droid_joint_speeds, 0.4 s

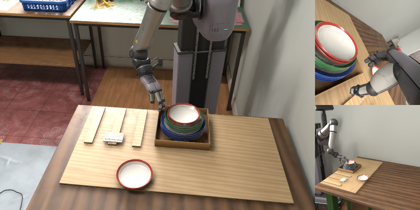R joints 134 14 -41 129 -63 65 20, 390 -311 122, 22 7 -97, 94 26 23, 59, tips 12 4 105, 20 75 105, 5 75 105, -8 34 55. Torso joints 742. Base. Camera 1228 -450 796, -77 13 -62, 16 99 1

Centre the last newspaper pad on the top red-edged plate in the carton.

[-0.33, 0.21, 0.03, -0.72, 0.09, -0.58, 0.69, 0.25, 0.000, 0.000, 0.000, 0.000, 0.000, 0.000, 0.000, 0.000, 0.000, 0.000, 0.000, 0.000, 0.000, 0.000, 0.000, 0.000]
